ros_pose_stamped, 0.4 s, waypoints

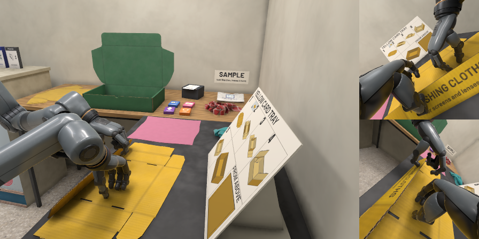R 567 -50 19, -1 0 -100, 35 94 0, 23, tips 16 26 124, 25 66 125, 6 66 125, -14 67 121. L 570 75 54, 28 -10 -95, -90 31 -30, 28, tips 17 -16 108, 27 -76 109, 6 -44 75, -13 -40 67. Base. Camera 721 -630 444, 7 93 -35, 100 -7 1
right_pose: {position: {x: 0.5672, y: -0.0499, z: 0.0194}, orientation: {x: -0.180, y: -0.984, z: 0.001, w: 0.002}}
right_gripper: {position: 0.0230}
right_thumb: {thumb_x: 0.0163, thumb_y: 0.0264, thumb_z: 0.1239}
right_index: {index_x: 0.0252, index_y: 0.0655, index_z: 0.1250}
right_middle: {middle_x: 0.0056, middle_y: 0.0662, middle_z: 0.1249}
right_ring: {ring_x: -0.0144, ring_y: 0.0669, ring_z: 0.1212}
left_pose: {position: {x: 0.5702, y: 0.0747, z: 0.0544}, orientation: {x: -0.575, y: 0.804, z: -0.123, w: 0.087}}
left_gripper: {position: 0.0275}
left_thumb: {thumb_x: 0.0174, thumb_y: -0.0157, thumb_z: 0.1081}
left_index: {index_x: 0.0266, index_y: -0.0756, index_z: 0.1091}
left_middle: {middle_x: 0.0056, middle_y: -0.0439, middle_z: 0.0748}
left_ring: {ring_x: -0.0131, ring_y: -0.0403, ring_z: 0.0669}
base: {forward: 0.0000, left: 0.0000, turn_left: 0.000}

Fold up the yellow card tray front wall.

right_pose: {position: {x: 0.5671, y: -0.0509, z: 0.0063}, orientation: {x: -0.180, y: -0.984, z: 0.002, w: 0.006}}
right_gripper: {position: 0.0215}
right_thumb: {thumb_x: 0.0193, thumb_y: 0.0294, thumb_z: 0.1229}
right_index: {index_x: 0.0252, index_y: 0.0685, index_z: 0.1249}
right_middle: {middle_x: 0.0056, middle_y: 0.0671, middle_z: 0.1243}
right_ring: {ring_x: -0.0147, ring_y: 0.0663, ring_z: 0.1213}
left_pose: {position: {x: 0.5923, y: 0.0664, z: 0.0395}, orientation: {x: -0.570, y: 0.810, z: -0.117, w: 0.077}}
left_gripper: {position: 0.0257}
left_thumb: {thumb_x: 0.0175, thumb_y: -0.0177, thumb_z: 0.1072}
left_index: {index_x: 0.0265, index_y: -0.0757, index_z: 0.1091}
left_middle: {middle_x: 0.0056, middle_y: -0.0435, middle_z: 0.0748}
left_ring: {ring_x: -0.0131, ring_y: -0.0403, ring_z: 0.0670}
